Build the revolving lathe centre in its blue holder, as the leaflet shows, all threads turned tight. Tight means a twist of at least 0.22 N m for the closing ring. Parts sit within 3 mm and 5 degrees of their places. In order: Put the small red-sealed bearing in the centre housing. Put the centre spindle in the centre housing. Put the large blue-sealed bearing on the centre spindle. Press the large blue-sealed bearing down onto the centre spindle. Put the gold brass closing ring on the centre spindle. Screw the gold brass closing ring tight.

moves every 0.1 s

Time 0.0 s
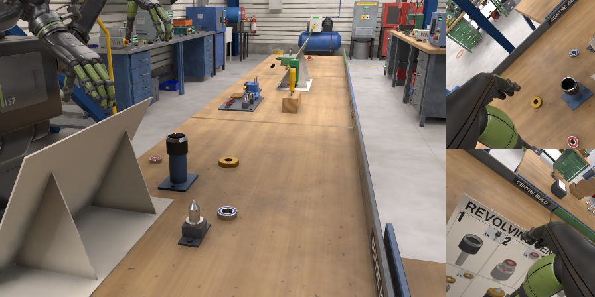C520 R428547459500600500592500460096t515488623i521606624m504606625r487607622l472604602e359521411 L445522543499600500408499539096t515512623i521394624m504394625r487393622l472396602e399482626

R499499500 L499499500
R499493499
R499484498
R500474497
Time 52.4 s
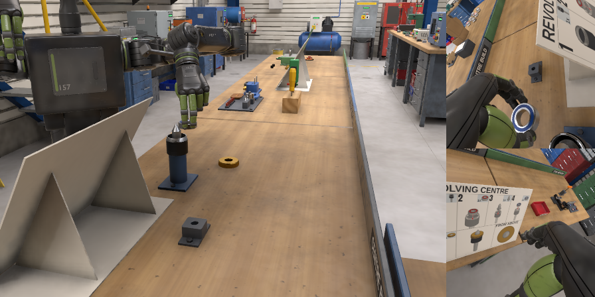C520 R387525474500600500540500409096t515488623i521606624m504606625r487607622l472604602e310512491 L475570496501600499478501598039t515480624i524426625m506425625r490457556l478458551e506528590

L478495530
L484497522
L490498515
L495499507
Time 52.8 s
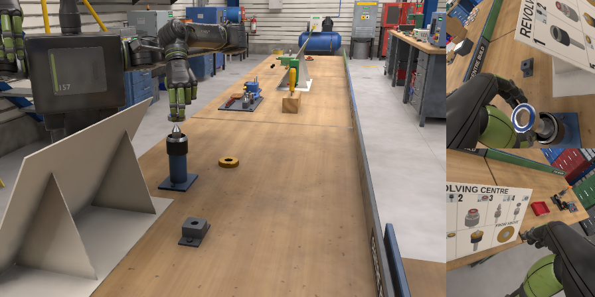C520 R387525474500600500540500409096t515488623i521606624m504606625r487607622l472604602e310512491 L467568508500600500478500598039t515480624i524426625m506425625r490457556l478458551e506527595

hold
hold
hold
hold
L498503502
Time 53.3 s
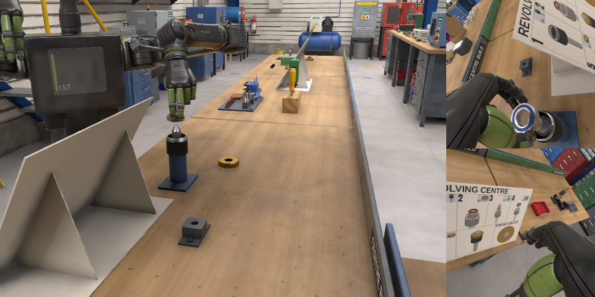C520 R388525474500600500540500409096t515488623i521606624m504606625r487607622l472604602e310512491 L467568509500600500478500598039t515480624i524426625m506425625r490457556l478458551e507527595

L498508502
L498511502
L499512502
L499512502499500500500
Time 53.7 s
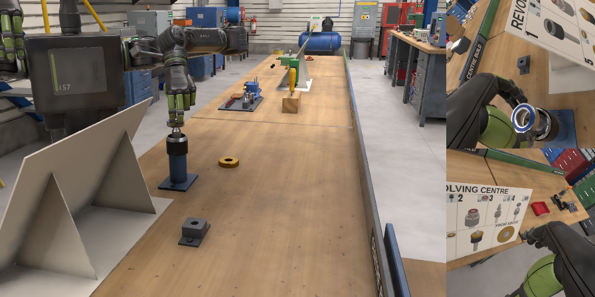C520 R387525474500600500540500409096t515488623i521606624m504606625r487607622l472604602e310512491 L466573509500600500478500598039t515480624i524426625m506425625r490457556l478458551e507529595

L499511501
L499508501
L499505500t502479495i498510498m500511497
L499504501t501493499i499503500m500504499
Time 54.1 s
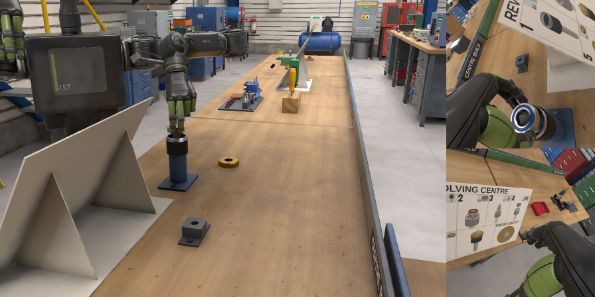C520 R387525474500600500540500409096t515488623i521606624m504606625r487607622l472604602e310512491 L466577509500600499478501597039t515480624i524426625m506425625r490457556l478458551e507531596

Lt500501500i500499500m500499500
Lt500503500i501497500m500497500
Lt500505500i501495500m500495500
L499500501t500506500i500494500m500495500r500502503l500501502
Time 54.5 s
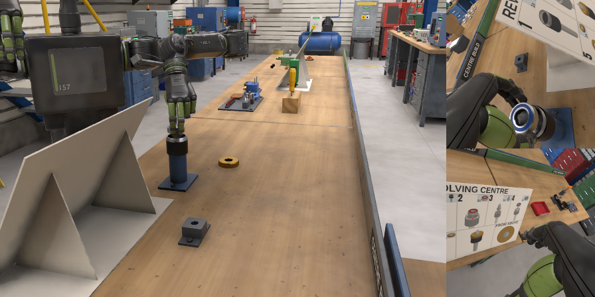C520 R387525474500600500540500408096t515488623i521606624m504606625r487607622l472604602e310512491 L466578509500600499478500597045t515483624i524423625m506423625r490457556l478458551e507532596

Lt500504500i499497500m500498500r500501503l501502505
Lt500501500i499500500r500502506l500501504
Lr500501503
Ll500500502
